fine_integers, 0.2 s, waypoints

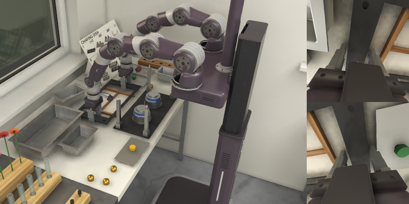R 544 -216 802, -1 0 -100, 0 -100 0, 60. L 541 148 803, 0 0 -100, 1 -100 0, 58. Base. Camera -262 1365 1861, 31 -77 -55, -92 -39 4
54438,-21578,80215,-31404,-21,82,5957,54085,14827,80254,31398,112,54,5840,0,0,0

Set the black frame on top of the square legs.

54404,-21597,80199,-31372,-19,50,4357,54095,14820,80268,31398,112,76,4400,5,0,2
